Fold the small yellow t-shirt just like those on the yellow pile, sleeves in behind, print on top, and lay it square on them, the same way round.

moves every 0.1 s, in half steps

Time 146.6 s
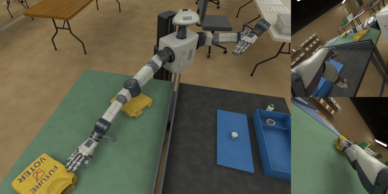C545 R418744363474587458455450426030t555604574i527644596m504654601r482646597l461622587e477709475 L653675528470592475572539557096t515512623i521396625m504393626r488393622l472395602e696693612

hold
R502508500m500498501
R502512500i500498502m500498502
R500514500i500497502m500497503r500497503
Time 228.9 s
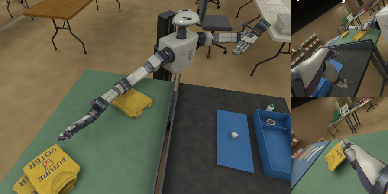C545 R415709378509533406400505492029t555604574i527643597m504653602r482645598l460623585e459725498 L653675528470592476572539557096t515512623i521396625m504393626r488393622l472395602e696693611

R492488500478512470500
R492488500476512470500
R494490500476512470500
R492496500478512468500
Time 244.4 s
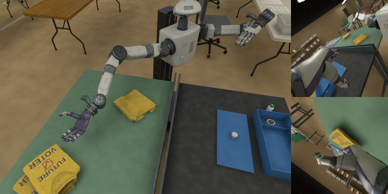C545 R400693384446458427475591466067t594522593i521602625m504606626r487603621l468602604e455664500 L652660528470592476572539557096t515512623i521396625m504393626r488393622l472395602e696678612

R500548500e500548500 L500548500e500546500
R500544500t499500501e500546500 L500546500e500546500
R500546500e500546500 L500546500e500546500
R500546500e500544500 L500544500e500544500
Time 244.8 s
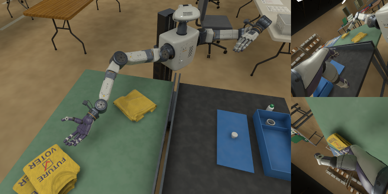C545 R400703384446458427475591466067t593522594i521602625m504606626r487603621l468602604e455674500 L652670528470592476572539557096t515512623i521396625m504393626r488393622l472395602e696687612

R500538500t499500501e500540502 L500536500e500540498
R500522500e500530502 L500522500e500528494
Re500514502
Rt499500501
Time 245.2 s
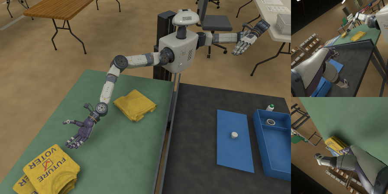C545 R400708384446458427475591466067t592522595i521602625m504606626r487603621l468602604e455680500 L652675528470592476572539557096t515512623i521396625m504393626r488393622l472395602e696693612

hold
L500502500
Rt499500501
hold
hold
Rt499499501
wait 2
Rt499500501
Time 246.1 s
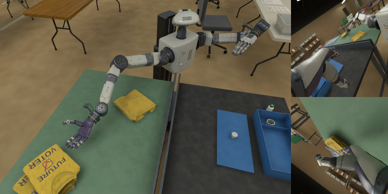C545 R400708384446458427475591466068t589521598i521602625m504606626r487603621l468602604e455680500 L652675528470592476572539557096t515512623i521396625m504393626r488393622l472395602e696693612

Rt499500501
hold
hold
Rt499499501
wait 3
Rt499500501
hold
Rt499500501
hold
hold
Rt499499501
hold
hold
Rt499499501
Rt491492508
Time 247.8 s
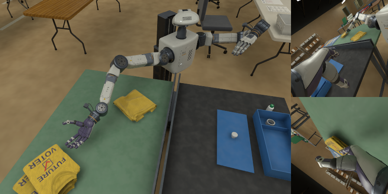C545 R400708384446458427475591466070t586518602i521602625m504606626r487603621l468602604e455680500 L652675528470592476572539557096t515512623i521396625m504393626r488393622l472395602e696693612

Rt469481518i500503499r500501500l500502499
Rt447476521r500502500l501502499
Rt443478514i500503499m500501500r500503500l503502499
Rt458487504r500503500l504502499
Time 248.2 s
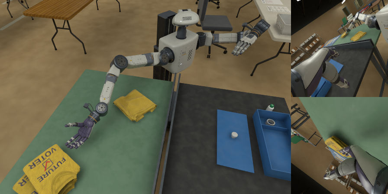C545 R400708384446458427475591466096t537494624i521605624m504606626r487605621l469603603e455680500 L652675528470592476572539557096t515512623i521396625m504393626r488393622l472395602e696693612

Rt483493500
Rt492498499
hold
hold
